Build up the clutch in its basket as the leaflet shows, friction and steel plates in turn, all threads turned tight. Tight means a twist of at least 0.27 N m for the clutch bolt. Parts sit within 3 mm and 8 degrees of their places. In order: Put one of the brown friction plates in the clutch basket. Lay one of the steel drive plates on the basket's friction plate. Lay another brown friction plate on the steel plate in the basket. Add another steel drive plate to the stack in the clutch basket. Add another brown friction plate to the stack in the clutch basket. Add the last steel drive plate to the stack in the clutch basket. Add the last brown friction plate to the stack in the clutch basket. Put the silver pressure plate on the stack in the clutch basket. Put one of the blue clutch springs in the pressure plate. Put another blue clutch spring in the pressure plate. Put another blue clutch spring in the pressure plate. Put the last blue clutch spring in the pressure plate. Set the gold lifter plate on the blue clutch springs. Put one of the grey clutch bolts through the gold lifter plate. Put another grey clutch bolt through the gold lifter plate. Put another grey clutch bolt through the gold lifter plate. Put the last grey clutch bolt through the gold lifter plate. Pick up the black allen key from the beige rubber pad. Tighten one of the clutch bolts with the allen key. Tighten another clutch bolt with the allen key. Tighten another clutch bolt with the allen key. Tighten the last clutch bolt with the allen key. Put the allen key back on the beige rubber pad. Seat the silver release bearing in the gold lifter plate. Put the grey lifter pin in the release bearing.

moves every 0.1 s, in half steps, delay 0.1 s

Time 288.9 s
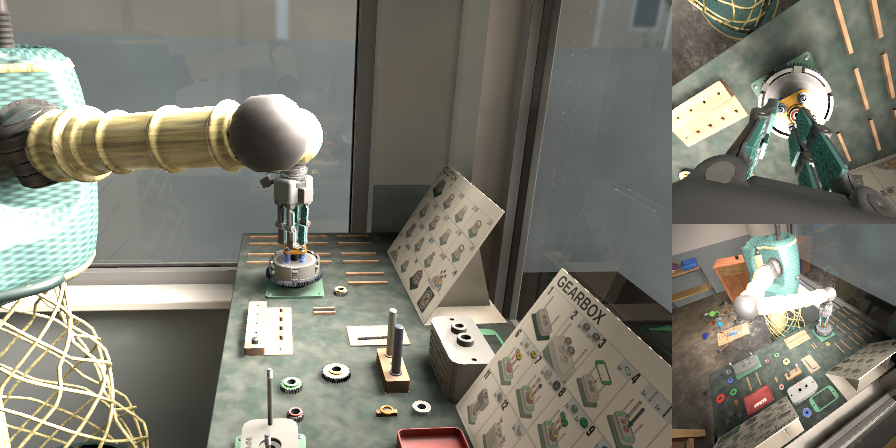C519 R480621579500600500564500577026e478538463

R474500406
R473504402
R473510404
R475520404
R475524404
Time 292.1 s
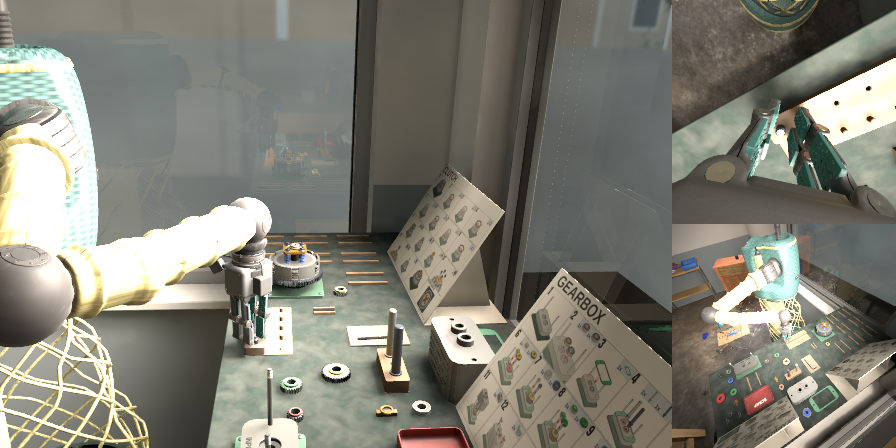C519 R463646513500600500564500577018e412575405

hold
R498498502
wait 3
R500486500
R500474502
R501470506
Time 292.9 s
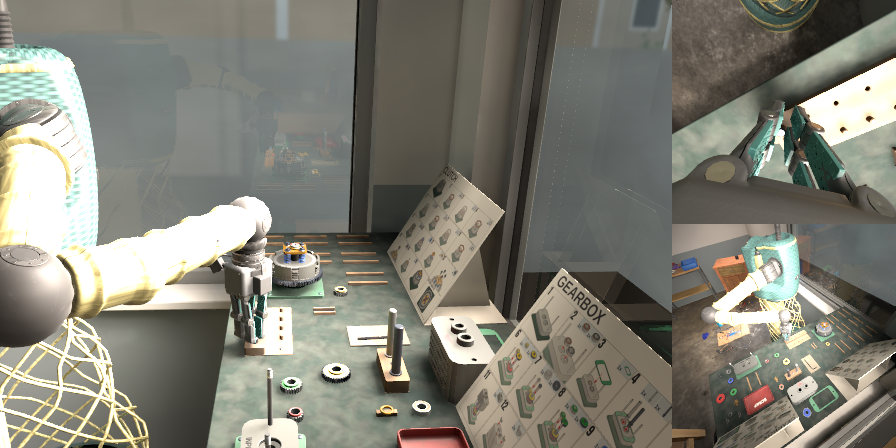C519 R463644513500600500564500577013e412575404

R502470516
R507470539
R512466562
R517462581
R518458591
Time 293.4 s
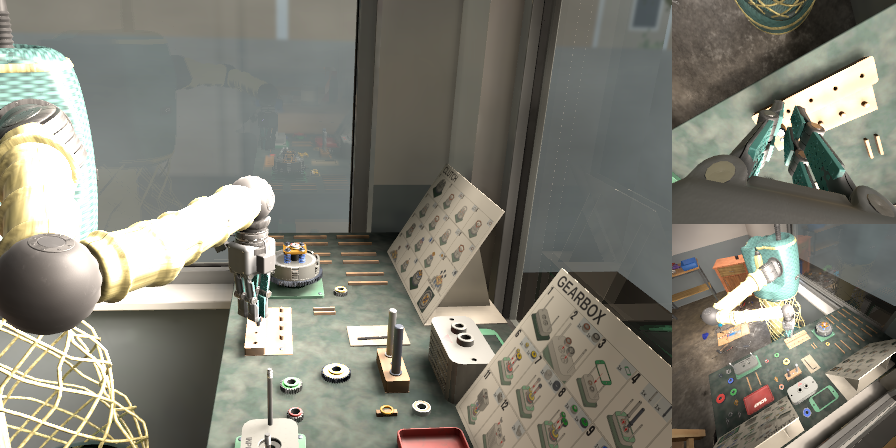C519 R465636521501600499564500577013e423571409

R517456595
R517456597
R519456597
R519456597
R519460597
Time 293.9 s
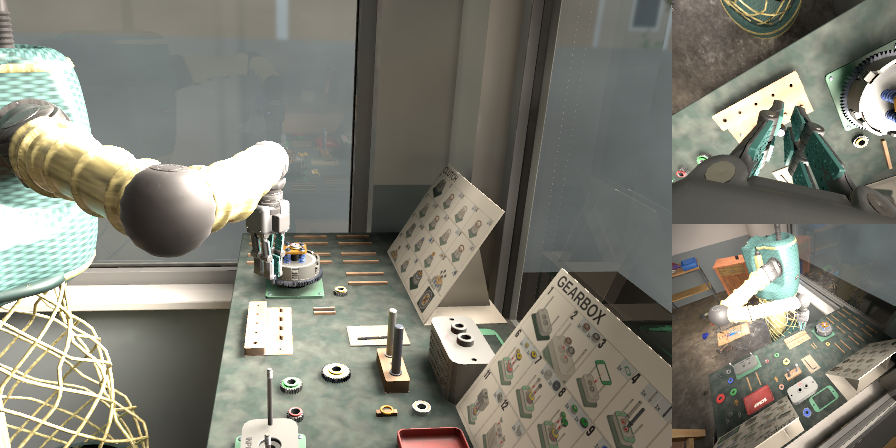C519 R470624547500600499564500577013e453553429

R519466597
R519476601
R518486603e563456599
R519494597e555472598
R517500583
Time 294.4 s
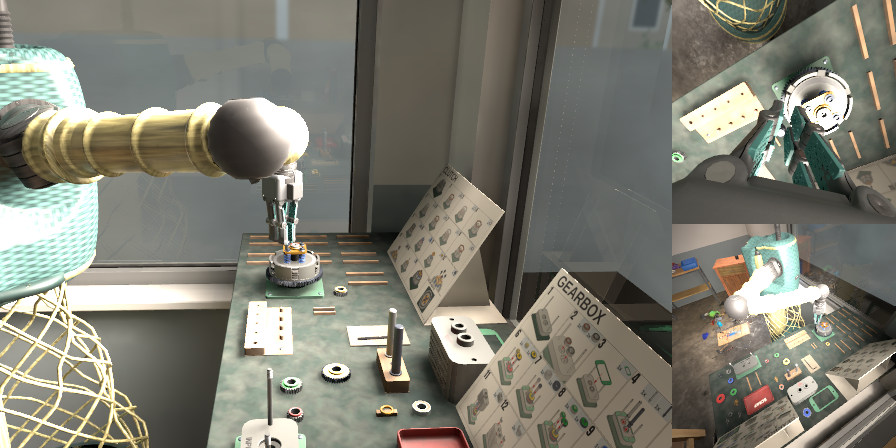C519 R475616575500600499564501577013e474537457

R509506554
R505508525
R503506510
R501506506
hold
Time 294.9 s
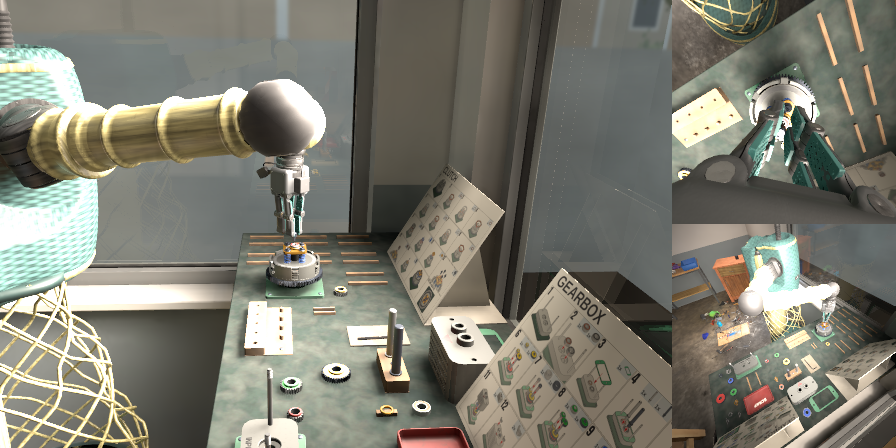C519 R478617588500600500564500577013e481533471

hold
hold
hold
hold
hold
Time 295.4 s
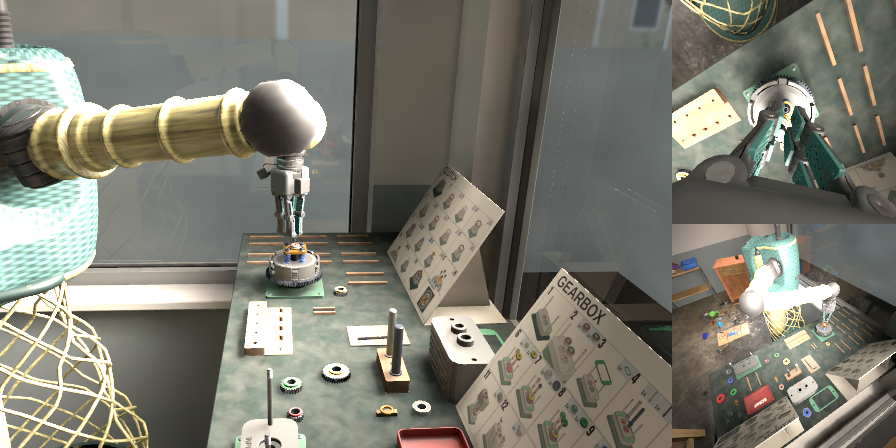C519 R478618588500600500564500577013e481534471

R500502498500502500500
R503506496
R502506498
R500506500
R498508500
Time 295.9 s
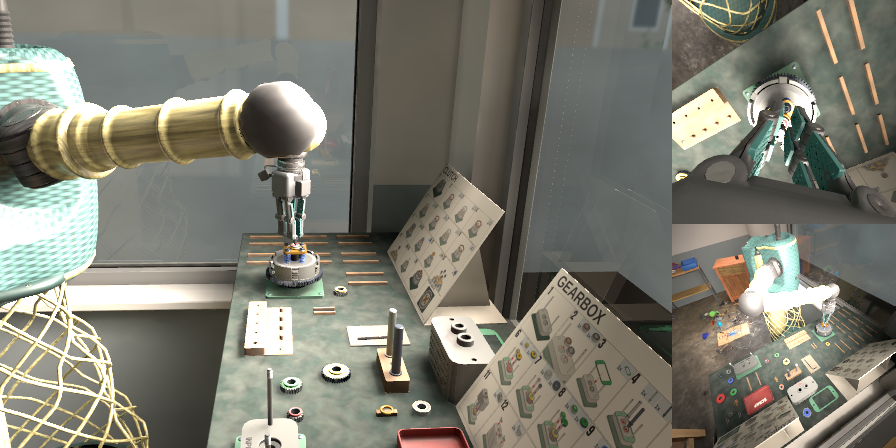C519 R479619588500600500564500577013e481534471

R498510500
R500512502
R500514502
hold
R498502500
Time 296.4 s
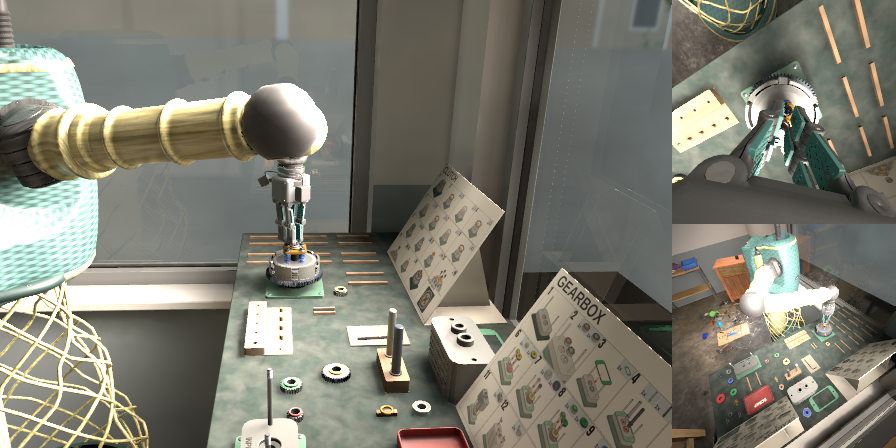C519 R479622588500600500564500577013e482535471

hold
hold
R500502502500500502510
R500502502500500502508
hold
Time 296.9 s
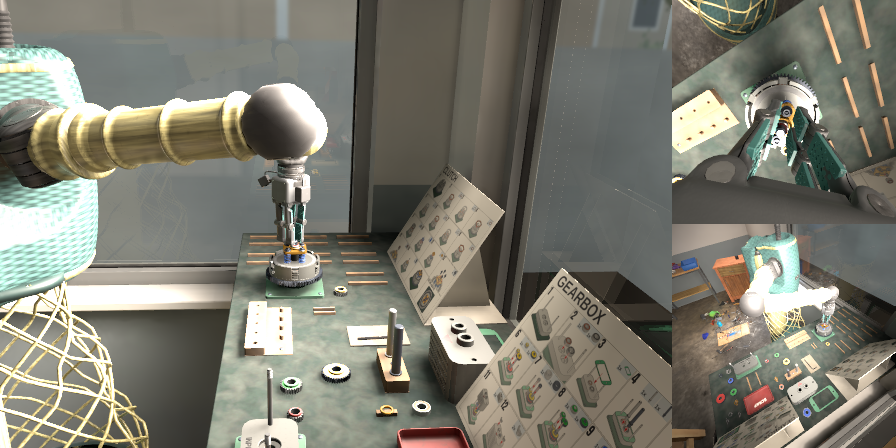C519 R479622588500600500564500577023e482535471

hold
R498496500
R500486500
R500470500500500500529
R497450496e491492489
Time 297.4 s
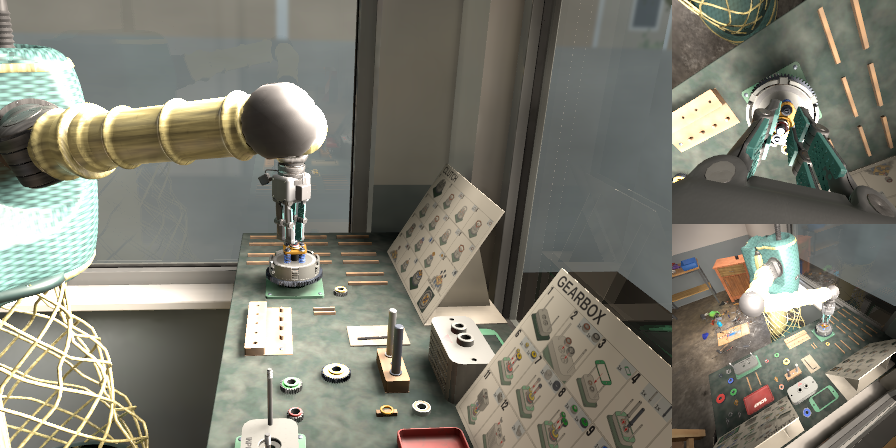C519 R479620588500600500564500577021e482535471

R491436489
R486422472
R479414459
R476416456e468490449
R479426461e472496456
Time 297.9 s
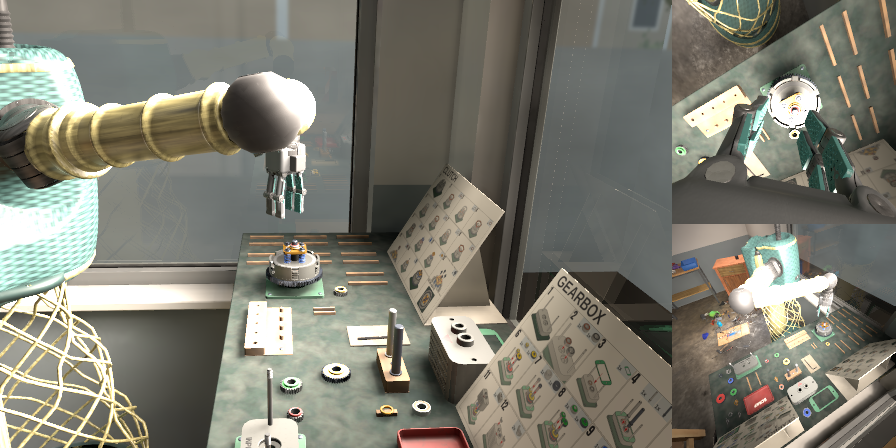C519 R475600581500600501564500577050e476530462

R486446472e480496469
R490468483
R495486493
hold
hold
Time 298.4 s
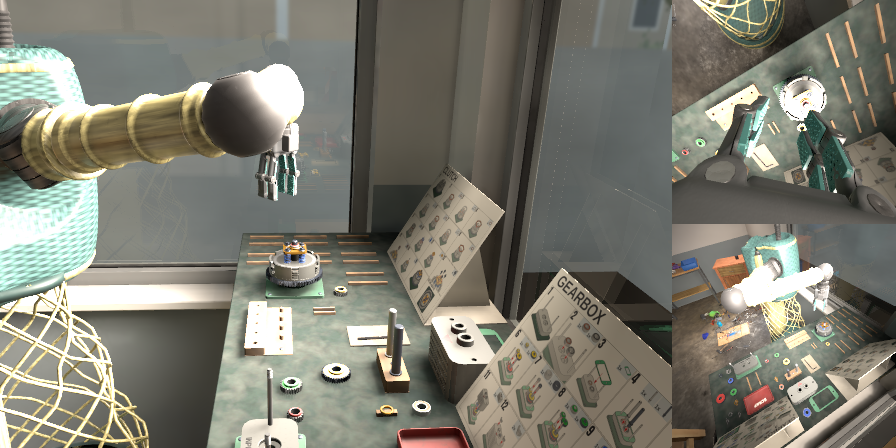C519 R472590575500600500564500577050e471529454

hold
hold
hold
hold
hold
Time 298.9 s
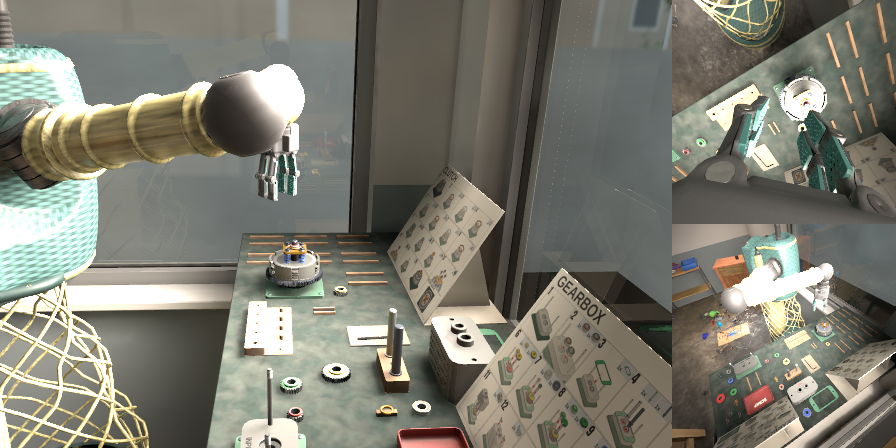C519 R472590575500600500564500577050e471529455

hold
hold
hold
hold
hold
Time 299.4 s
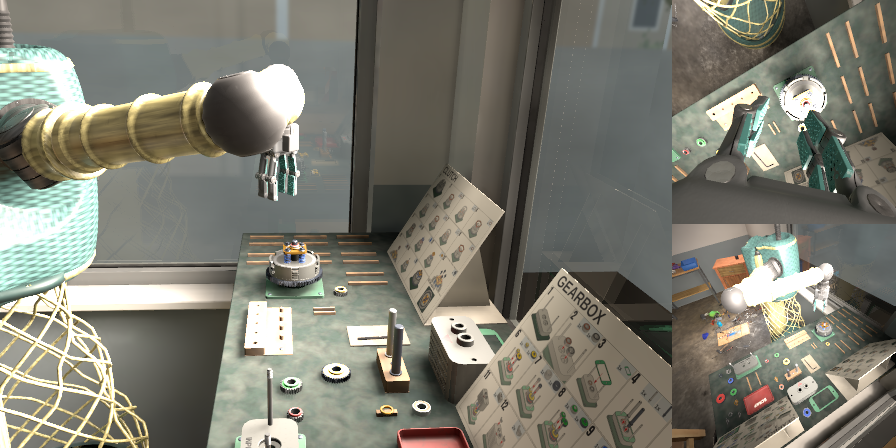C519 R472590575500600500564500577050e471529455

done
